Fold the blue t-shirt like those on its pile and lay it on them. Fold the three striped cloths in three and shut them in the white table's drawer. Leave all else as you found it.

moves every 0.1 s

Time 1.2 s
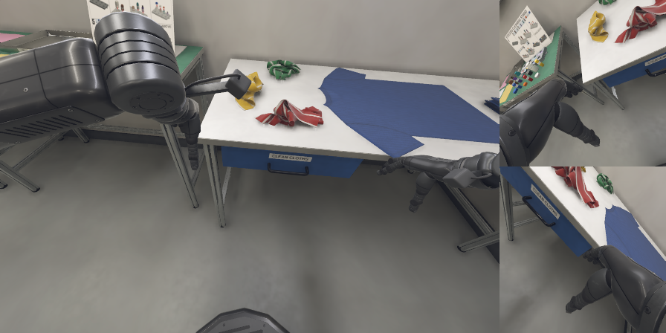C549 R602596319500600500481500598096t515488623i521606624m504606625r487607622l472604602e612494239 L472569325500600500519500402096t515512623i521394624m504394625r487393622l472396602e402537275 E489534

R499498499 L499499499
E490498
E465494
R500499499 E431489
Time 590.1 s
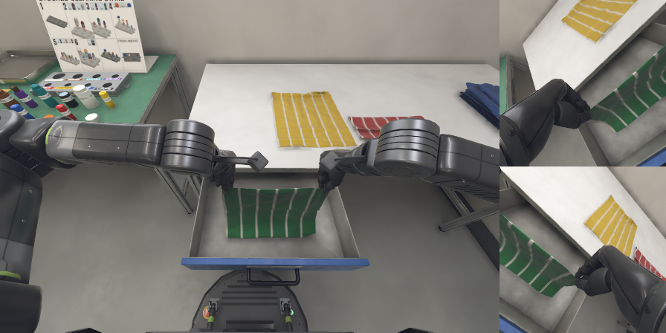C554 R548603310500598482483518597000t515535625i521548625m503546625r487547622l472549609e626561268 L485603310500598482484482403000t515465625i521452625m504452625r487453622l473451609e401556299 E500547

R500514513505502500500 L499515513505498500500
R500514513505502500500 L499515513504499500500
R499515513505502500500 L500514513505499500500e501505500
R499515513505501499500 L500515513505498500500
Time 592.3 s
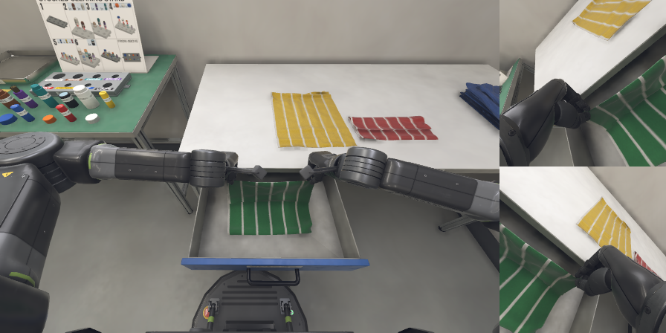C554 R548622327500600500489500599000t514535625i521548625m503546625r487547622l472549609e623571270 L485622327500600500490500400000t515465625i521452625m504452625r487453622l473451609e403566298 E500547

R500503494 L499503494
R500506491 L499506491
R500508488 L499508488
R500510486 L499510486
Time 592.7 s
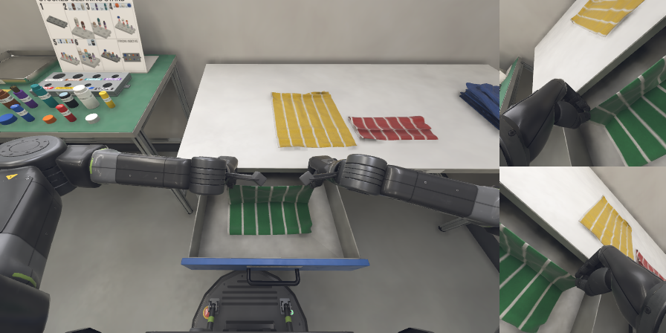C554 R548624324500600500489500599000t514535625i521548625m503546625r487547622l472549609e624572268 L485625324500600500490500400000t515465625i521452625m504452625r487453622l473451609e403568298 E500547

R499511485501500500500 L499511485e500506499
R499512485 L499512485501500500500e501506499
R500511485501500500500 L500511486
R500512485 L500512485501500500500
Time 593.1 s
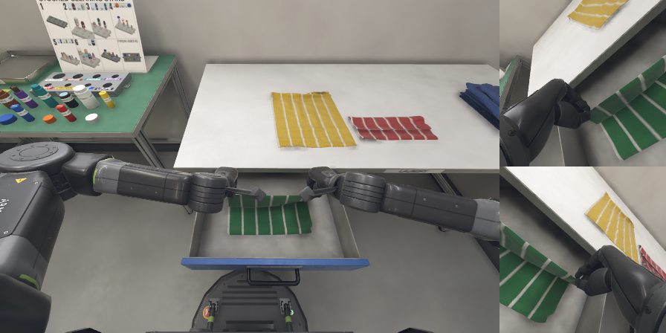C554 R548630318500600501489499599000t515535625i521548625m503546625r487547622l472549609e625574265 L485630318500600501490501401000t515465625i521452625m504452625r487453622l473451609e403571297 E500547

R499512485501500500500 L499512485
R499512485501500500500e502503494 L499512484501500500500
R500511485501500500500e502502494 L499512485501500500500
R500512485501500500500e502504493 L500512485
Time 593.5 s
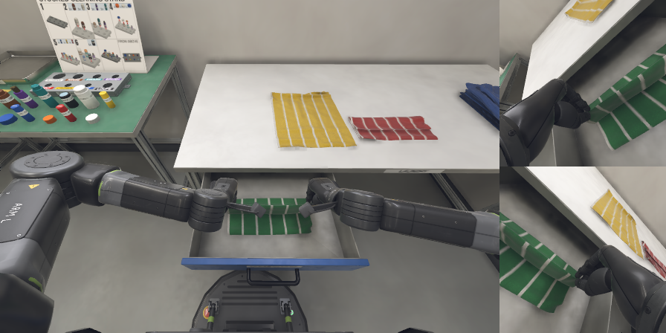C554 R548635312500600503489497599000t515535625i521548625m503546625r487547622l472549609e626575262 L485635312500600503490502401000t515465625i521452625m504452625r487453622l473451609e404576296 E500547

R500512485501500500500e501506493 L499512486501500500500
R500511487e501505494 L499511487502500500500
R499511487501500500500e500505494 L499512487
R499511487 L500511487501500500500
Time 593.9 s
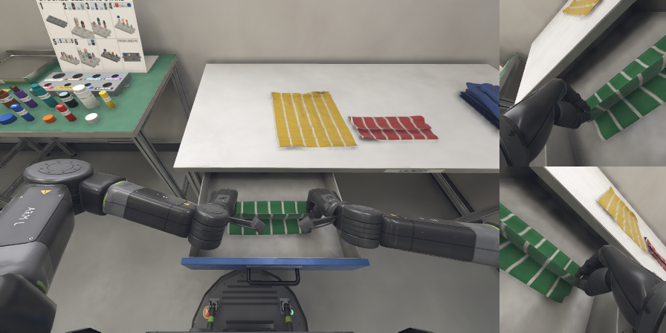C554 R549641307500600504489496599000t515535625i521548625m503546625r487547622l472549609e627578259 L485641307500600504490504401000t515465625i521452625m504452625r487453622l473451609e405581295 E500547

R499512488501500500500 L499512487501500500500
R499512488 L499512488
R499512487501500500500 L499512488501500500500
R500511488502500500500 L500511488
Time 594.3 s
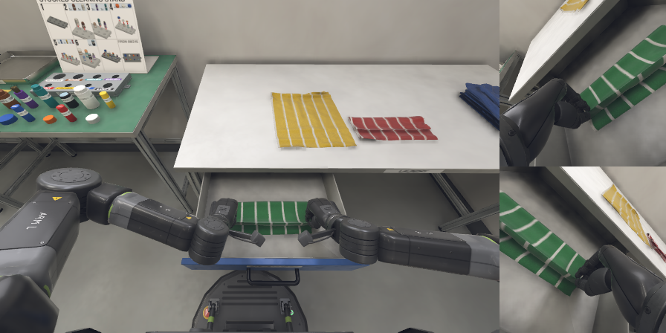C554 R548645302500600505489495599000t515535625i521548625m503546625r487547622l472549609e627580256 L484646302500600505490505401000t515465625i521452625m504452625r487453622l473451609e406586293 E500547

R500511488 L500511488501500500500e504509498
R499509490 L499509490e503506498
R499506493 L499506493e502505498
L500503496e501503499
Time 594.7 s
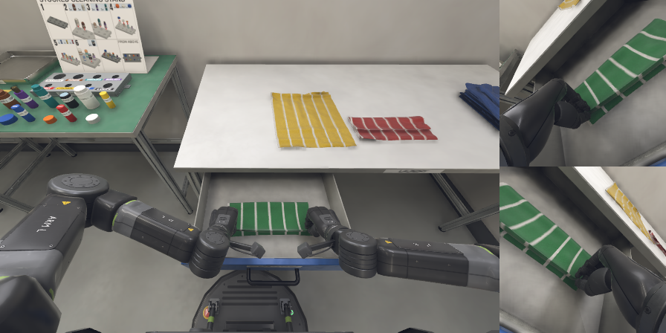C554 R548650298499600507489493599000t515535625i521548625m503546625r487547622l472549609e626583254 L484650298500600507490506401000t515465625i521452625m504452625r487453622l473451609e407589292 E500547

hold
hold
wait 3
R500500500 L499500501
hold
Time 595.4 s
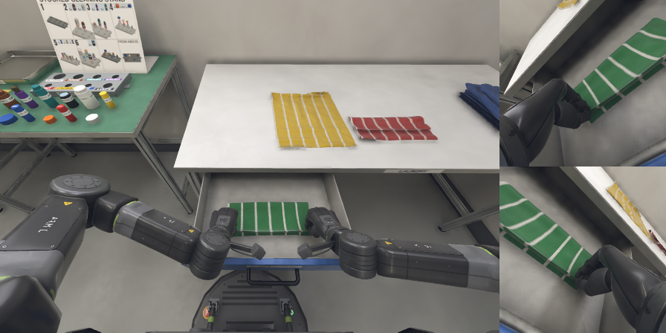C554 R549650298499600507489493599000t515535625i521548625m503546625r487547622l472549609e627583254 L485651297500600506490506401000t515465625i521452625m504452625r487453622l473451609e408590292 E500547

Lm500503499
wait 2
Rt501508498i499497499m501500500r500502500l499502500 L499499499t501490497i500503499m500500499r500497500l499498500
R499499499t501498499i500509502m500512501r500508500l498510501 Lt501501499i500488503m500488501r500489501l497488501
R499499498t500486500i500520502m500524501r499524501l499522501 L499500498499500500500t500514499i500478501m500480501r499478502l498476501
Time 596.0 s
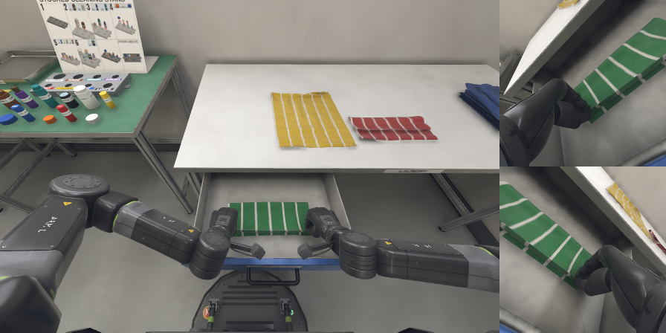C554 R549651298500600507489493599000t515535624i521549625m504550626r487550622l471553610e627583254 L485651297500600506490506401000t515463624i522449626m503449625r487449622l471447610e407590292 E500547

R499499497499500500500t500482500i500527500m500526500r499526500l500523500 L500500498t500519500i499476500m501479500r500479500l501476500
R499499497498500500500m500516499r501518499l501515499 L500499497499500500500i500483498m501488499r501487499
R499499498498500500500m500508499r501508499l501509499 L500499497498500500500m500490499r501492498l502493499
R500498498498500500500l501505499 L499498498498500499500r500494499
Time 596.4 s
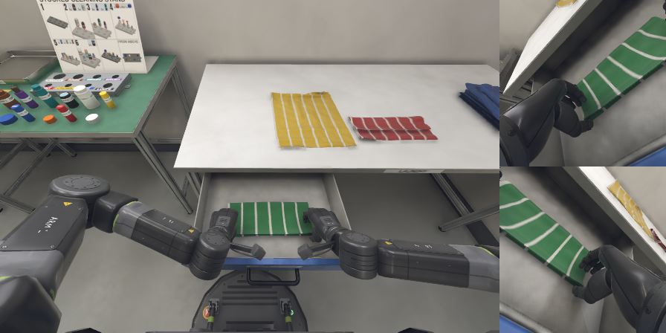C554 R549651297499600504489496599042t515518624i521575625m504575625r487576622l472576610e627582254 L485651296499600504490504401040t515482624i521425626m504428625r487428622l472423610e407590292 E500547

R500497498497500500500 L499497498498500499500
R499496498497500499500 L500496497497500500500r500498500
R499495498496500499500 L500496497496500500500
R499494498496500500500 L499494498495500500500
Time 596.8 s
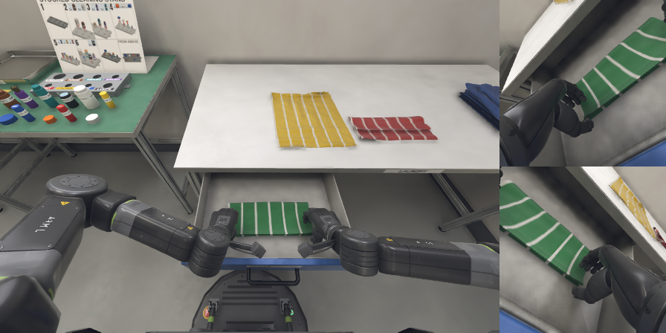C554 R548649295500600500489500599044t515517624i521576625m504576625r487577622l472579609e627582255 L485650295500600500490500401044t515483624i521424626m504424625r487424621l473422610e407589292 E500547

R500492499495500500500 L499492499495500500500
R500487501494500500500 L499487501494500500500
R499481504493500500500 L499482504493500500500e497484507
R499477508494500500500 L500477508494500500500
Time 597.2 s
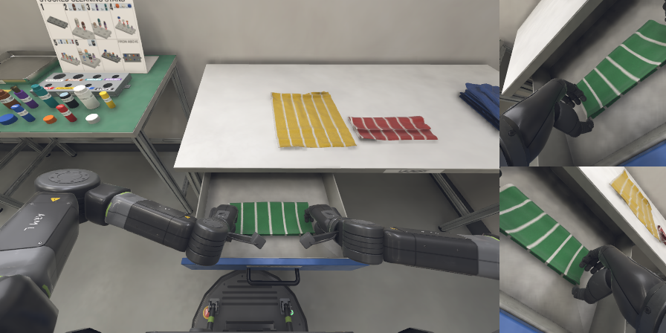C554 R549644296500600491489509599044t515517624i521576625m504576625r487577622l472579609e627578257 L484645295500600491490491401044t515483624i521424626m504424625r487424621l473422610e405585293 E500547

R500474512495500500500 L500474512495500500500
R500470517e500485511 L499471517
R499467521500500500500e499485513 L499468522500500500500
R499467523e498487512 L499467523
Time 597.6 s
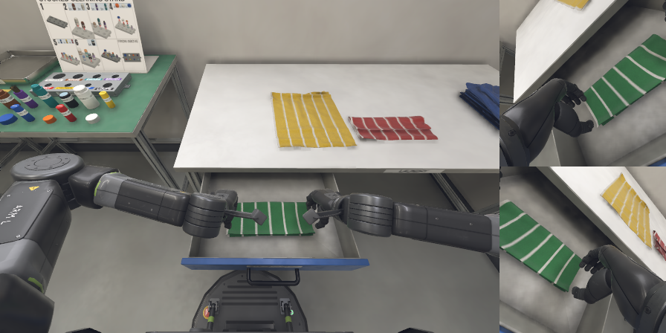C554 R549632302500599487489513599044t515517624i521576625m504576625r487577622l472579609e627572261 L485632302500599487490487401044t515483624i521424626m504424625r487424621l473422610e404576296 E500547

R499467523501500500500e498488511 L499466523502500500500
R500466523502500500500e497488511 L500466523
R499468522e497489511 L500468522
R499474518 L499474518501500500500
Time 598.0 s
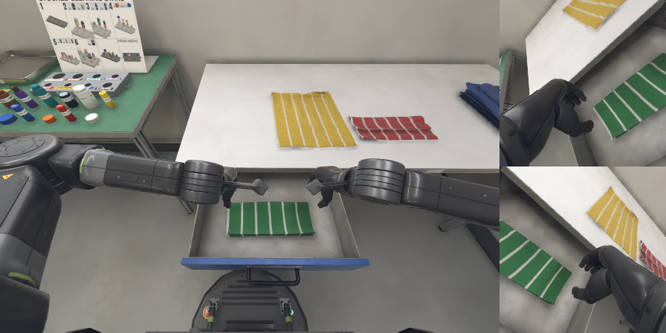C554 R549619312499599489489511599044t515517624i521576625m504576625r487577622l472579609e626568266 L485619312500599488490488401044t515483624i521424626m504424625r487424621l473422610e403566298 E500547

R499481512501500499500 L499481513
R500489506 L499490506
hold
hold
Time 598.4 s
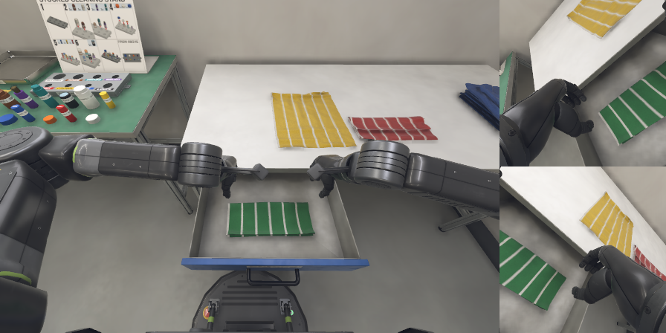C554 R549614316500599489489511599044t515517624i521576625m504576625r487577622l472579609e625566268 L485614316500599489490489401044t515483624i521424626m504424625r487424621l473422610e402563298 E500547

hold
hold
R499499499
R499499498
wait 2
R499499499
hold
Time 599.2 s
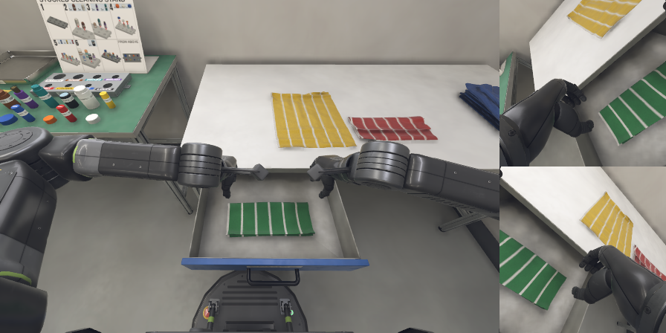C554 R549614316500599489489510599044t515517624i521576625m504576625r487577622l472579609e625566268 L485614316500599489490489401044t515483624i521424626m504424625r487424621l473422610e402564298 E500547

R499498501 L500498500
R500495508501500500500 L501495508501500500500
R502490518502500500500 L502490518502500500500
R504485530503500500500 L504485530503500500500
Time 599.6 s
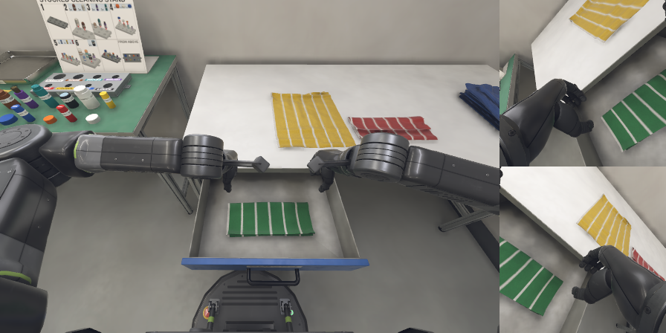C554 R549612320500600491489509599044t515517624i521576625m504576625r487577622l472579609e625566269 L485612320500600490490490401044t515483624i521424626m504424625r487424621l473422610e403563299 E500547

R505481538504500500500 L506481538504500500500e507487506
R505481542504500500500 L506481542504500500500e509486507
R506482543504500500500 L506482543504500500500e509489506
R506489544503500500500 L506489544503500499500e512495506
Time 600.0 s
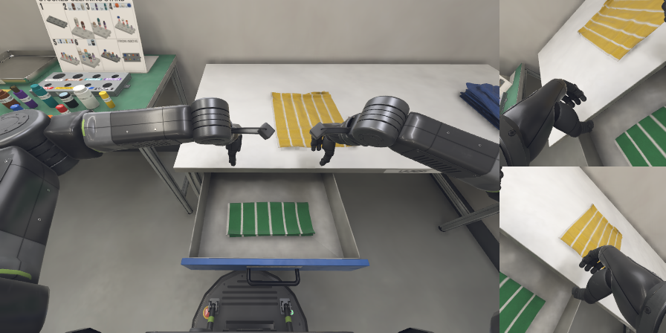C554 R551605338500600495489505599044t515517624i521576625m504576625r487577622l472579609e622564274 L488605337499600495490495401044t515483624i521424626m504424625r487424621l473422610e407557301 E500547

R506496545503500500500 L506496545503500499500e514498507
R506500546e486502518 L506501546503499500500
R506500547502501500500e485499518 L506500547
R506500547503501500500 L507500547502499500500
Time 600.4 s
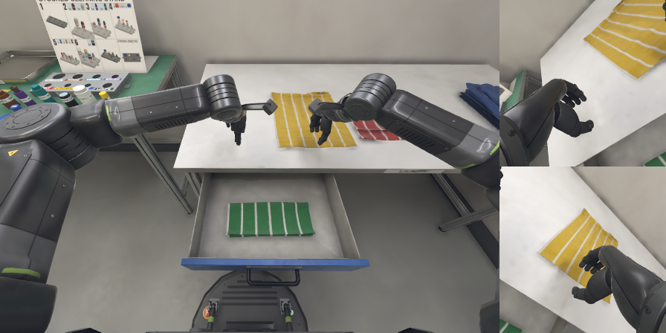C554 R555604360500600498490502599044t515517624i521576625m504576625r487577622l472579609e616564282 L491604360499600498491498400044t515483624i521424626m504424625r487424621l473422610e414556305 E500547

R506501546 L507501546503500499500
R506500546503501500500 L506501546503500499500
R506499545 L505500545502499500500
R504500536 L505500536502499500500
